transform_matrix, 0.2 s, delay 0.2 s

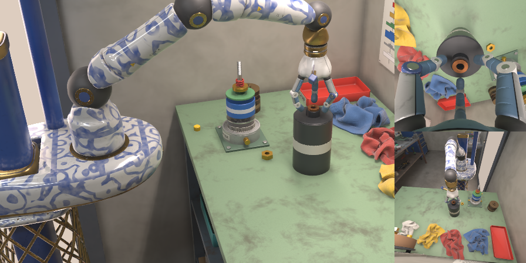R 651 -33 201, 0 0 -100, -58 81 0, 56, tips 0 -36 146, 31 18 146, -31 18 146. Base. Camera 115 -1351 926, 14 86 -49, 98 -19 -7
matrix: -0.814 -0.581 0.004 0.651 -0.581 0.814 0.003 -0.033 -0.005 0.000 -1.000 0.201; gripper: 0.056; thumb: 0.000 -0.036 0.146; index: 0.031 0.018 0.146; middle: -0.031 0.018 0.146
base: 0.000 0.000 0.000

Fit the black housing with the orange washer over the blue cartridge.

matrix: -0.814 -0.581 0.006 0.651 -0.581 0.814 0.003 -0.032 -0.007 -0.001 -1.000 0.184; gripper: 0.032; thumb: 0.000 -0.022 0.146; index: 0.020 0.011 0.146; middle: -0.020 0.012 0.146
